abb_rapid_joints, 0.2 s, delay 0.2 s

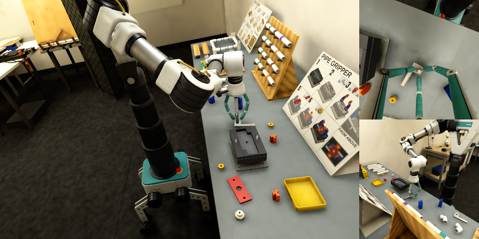R joints 51 44 -88 115 54 -79 -3, 442 -148 34, 0 0 -100, 24 97 0, 26, tips 0 -19 200, 16 10 200, -17 10 200. Torso joints 468. Base. Camera 251 -1018 740, -7 80 -59, 98 -6 -19
MoveAbsJ [51.0,44.4,-87.8,114.6,53.7,-79.4,-2.8], vmax, fine, tool0;
g_MoveTo 25.6;
Set_thumb [0.0,-19.3,199.7];
Set_index [16.4,9.5,199.8];
Set_middle [-16.7,9.8,199.8];
Set_torso [468.2];
Set_base [0.0,0.0,0.0];

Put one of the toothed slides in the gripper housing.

MoveAbsJ [50.5,44.2,-88.1,113.8,53.1,-78.6,-3.2], vmax, fine, tool0;
g_MoveTo 25.9;
Set_thumb [0.0,-19.8,199.8];
Set_index [16.5,9.7,199.9];
Set_middle [-16.8,10.0,199.8];
Set_base [0.0,-0.1,0.0];
